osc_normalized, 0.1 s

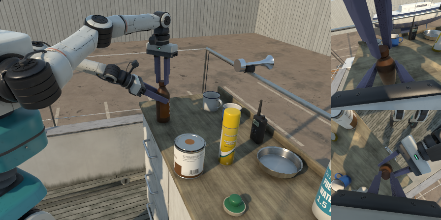R 639 -238 204, 0 -1 -100, 7 100 -1, 31. L 642 -242 122, 56 -64 -53, -75 -66 0, 63. Camera -263 -740 609, 78 42 -47, 47 -88 0

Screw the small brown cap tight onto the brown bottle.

[0.000, 0.000, 0.000, 0.002, -0.010, -0.325, 0.62, 0.000, 0.000, 0.000, 0.000, 0.000, 0.000, 0.09]
